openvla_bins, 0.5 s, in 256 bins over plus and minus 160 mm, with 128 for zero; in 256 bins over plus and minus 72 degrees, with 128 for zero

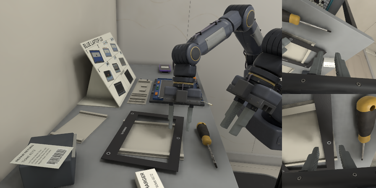R 120 100 673, -9 100 4, 97 10 -21, 43. L 221 81 532, -46 86 21, 28 36 -89, 25. Base. Camera 396, 1 -93 -37

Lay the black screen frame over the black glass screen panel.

125 137 128 128 128 128 99 128 128 128 128 128 128 57 128 128 128
